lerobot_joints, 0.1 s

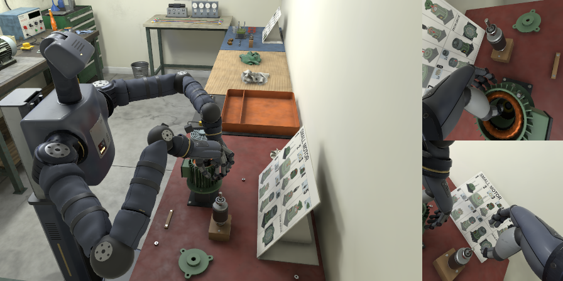R joints 67 50 -49 130 48 -82 45, 519 -142 266, 34 6 -94, 87 36 34, 54, tips 15 12 124, 24 80 125, 6 81 125, -10 40 66, -22 39 60. L joints 90 27 -89 98 88 -70 21, 493 18 133, -27 17 -95, -59 75 30, 48, tips 15 -16 124, 26 -79 126, 3 -79 126, -13 -77 122, -28 -78 110. Torso joints 695. Base. Camera 513 -932 873, -1 84 -54, 100 1 -1
{"right_j1.pos": 67.5, "right_j2.pos": 49.9, "right_j3.pos": -48.6, "right_j4.pos": 130.4, "right_j5.pos": 48.2, "right_j6.pos": -81.8, "right_j7.pos": 44.9, "right_grip.pos": 56, "right_thumb_x.pos": 15.2, "right_thumb_y.pos": 12.1, "right_thumb_z.pos": 124.4, "right_index_x.pos": 23.8, "right_index_y.pos": 80.3, "right_index_z.pos": 125.4, "right_middle_x.pos": 6.0, "right_middle_y.pos": 81.4, "right_middle_z.pos": 125.4, "right_ring_x.pos": -9.8, "right_ring_y.pos": 40.1, "right_ring_z.pos": 65.9, "right_little_x.pos": -21.5, "right_little_y.pos": 38.7, "right_little_z.pos": 60.1, "left_j1.pos": 89.8, "left_j2.pos": 27.4, "left_j3.pos": -89.3, "left_j4.pos": 98.0, "left_j5.pos": 88.3, "left_j6.pos": -70.1, "left_j7.pos": 21.5, "left_grip.pos": 50, "left_thumb_x.pos": 15.4, "left_thumb_y.pos": -16.3, "left_thumb_z.pos": 123.9, "left_index_x.pos": 26.4, "left_index_y.pos": -79.2, "left_index_z.pos": 125.6, "left_middle_x.pos": 3.4, "left_middle_y.pos": -79.0, "left_middle_z.pos": 125.8, "left_ring_x.pos": -12.8, "left_ring_y.pos": -76.7, "left_ring_z.pos": 122.0, "left_little_x.pos": -27.7, "left_little_y.pos": -78.3, "left_little_z.pos": 109.5, "t1.pos": 695.1, "forward.pos": 0.0, "left.pos": 0.0, "turn_left.pos": 0.0}

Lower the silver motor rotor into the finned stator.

{"right_j1.pos": 65.0, "right_j2.pos": 51.7, "right_j3.pos": -48.9, "right_j4.pos": 132.5, "right_j5.pos": 46.6, "right_j6.pos": -80.5, "right_j7.pos": 45.6, "right_grip.pos": 40, "right_thumb_x.pos": 16.2, "right_thumb_y.pos": 26.1, "right_thumb_z.pos": 123.4, "right_index_x.pos": 22.8, "right_index_y.pos": 73.3, "right_index_z.pos": 125.4, "right_middle_x.pos": 6.0, "right_middle_y.pos": 74.4, "right_middle_z.pos": 124.4, "right_ring_x.pos": -9.8, "right_ring_y.pos": 40.1, "right_ring_z.pos": 64.9, "right_little_x.pos": -21.3, "right_little_y.pos": 38.7, "right_little_z.pos": 59.9, "left_j1.pos": 93.1, "left_j2.pos": 27.2, "left_j3.pos": -86.4, "left_j4.pos": 97.4, "left_j5.pos": 92.0, "left_j6.pos": -74.3, "left_j7.pos": 21.2, "left_grip.pos": 49, "left_thumb_x.pos": 15.6, "left_thumb_y.pos": -15.8, "left_thumb_z.pos": 123.9, "left_index_x.pos": 21.4, "left_index_y.pos": -77.2, "left_index_z.pos": 125.6, "left_middle_x.pos": 3.7, "left_middle_y.pos": -77.7, "left_middle_z.pos": 125.1, "left_ring_x.pos": -12.8, "left_ring_y.pos": -78.6, "left_ring_z.pos": 121.9, "left_little_x.pos": -27.6, "left_little_y.pos": -79.7, "left_little_z.pos": 109.4, "t1.pos": 695.0, "forward.pos": 0.0, "left.pos": 0.0, "turn_left.pos": 0.0}
